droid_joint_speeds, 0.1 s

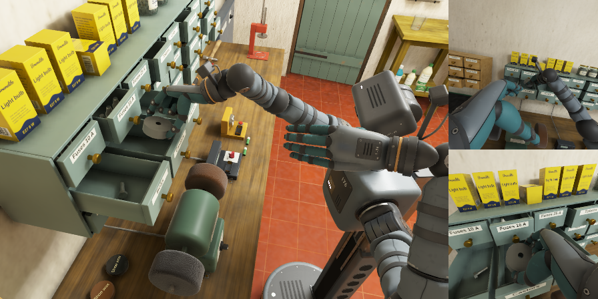R joints 120 4 -64 49 47 -92 95, 611 -30 1406, 56 39 -73, 67 -73 12, 40, tips 15 11 124, 15 87 126, 7 45 62, -10 43 56, -22 41 51. L joints 133 55 -44 109 -79 91 -88, 288 104 1479, 31 -76 -57, -93 -14 -33, 96, tips 15 12 123, 21 -106 124, 4 -106 125, -13 -107 122, -28 -104 102. Torso joints 780. Camera 511 535 1868, -7 -71 -70, -100 7 3

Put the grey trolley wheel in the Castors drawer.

[0.00, -0.13, -0.10, -0.17, -0.09, 0.00, 0.02, 0.74, 0.000, 0.000, 0.000, 0.000, 0.000, 0.000, 0.000, 0.000, 0.000, 0.000, 0.000, 0.000, 0.000, 0.000, 0.000, 0.00, 0.01, 0.00, 0.00, 0.00, 0.00, -0.01, 0.00, 0.000, 0.000, 0.000, 0.000, 0.000, 0.000, 0.000, 0.000, 0.000, 0.000, 0.000, 0.000, 0.000, 0.000, 0.000, 0.000]
